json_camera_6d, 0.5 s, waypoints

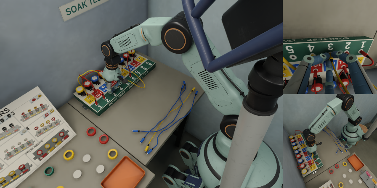R -159 -25 980, -13 70 70, -93 17 -33, 7, tips 0 -9 145, 13 5 146, -11 4 146. Base. Camera 781, -3 -65 -76
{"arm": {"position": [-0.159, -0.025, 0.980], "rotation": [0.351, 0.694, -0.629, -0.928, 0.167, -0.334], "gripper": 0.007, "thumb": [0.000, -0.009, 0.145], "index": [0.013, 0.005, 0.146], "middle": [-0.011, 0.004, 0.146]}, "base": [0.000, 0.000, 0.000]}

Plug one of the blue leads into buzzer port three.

{"arm": {"position": [-0.158, -0.027, 0.978], "rotation": [0.350, 0.691, -0.632, -0.929, 0.168, -0.330], "gripper": 0.035, "thumb": [0.000, -0.027, 0.147], "index": [0.022, 0.013, 0.147], "middle": [-0.023, 0.013, 0.146]}, "base": [0.000, 0.000, 0.000]}
